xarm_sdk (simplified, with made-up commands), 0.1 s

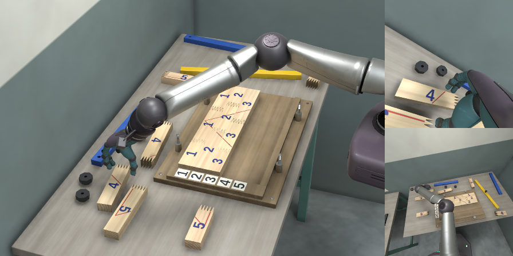R 722 306 72, -4 -1 -100, 100 -1 -4, 60, tips 15 9 124, 23 84 126, 7 84 125, -10 40 66, -21 39 60. Base. Camera -111 1334 1148, 41 -70 -59, -87 -49 -2
arm.set_servo_cartesian([721.7, 305.8, 71.9, -177.8, 0.6, 89.6])
arm.set_gripper_position(531)
arm.move_thumb(15.2, 9.4, 124.4)
arm.move_index(23.3, 84.3, 125.7)
arm.move_middle(6.6, 84.4, 124.8)
arm.move_ring(-9.8, 39.6, 66.4)
arm.move_little(-21.0, 39.3, 59.9)
base.move(0.0, 0.0, 0.0)

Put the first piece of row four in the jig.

arm.set_servo_cartesian([740.1, 321.3, 55.7, -179.9, 0.2, 104.3])
arm.set_gripper_position(527)
arm.move_thumb(15.4, 9.3, 123.6)
arm.move_index(23.4, 83.7, 125.7)
arm.move_middle(6.1, 83.7, 125.2)
arm.move_little(-21.4, 39.6, 59.1)
